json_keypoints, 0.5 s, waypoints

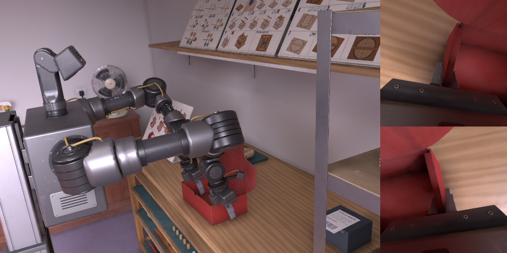R 550 -117 19, 31 3 -95, 9 -100 0, 10. L 532 107 18, 29 2 -96, 9 -100 0, 9. Base. Camera 39 -1128 720, 34 89 -30, 92 -38 -9
{"right": {"points": [513.6, -120.1, 133.5, 549.0, -102.3, 19.3, 551.6, -131.8, 19.3]}, "left": {"points": [497.5, 104.6, 133.1, 533.4, 92.6, 18.3, 530.8, 121.9, 18.2]}, "base": [0.0, 0.0, 0.000]}

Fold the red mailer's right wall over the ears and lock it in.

{"right": {"points": [512.4, -122.0, 125.7, 550.4, -104.8, 12.3, 552.8, -132.6, 12.3]}, "left": {"points": [497.2, 104.1, 128.5, 537.1, 93.4, 15.0, 534.5, 121.3, 14.9]}, "base": [-0.1, 0.0, 0.000]}
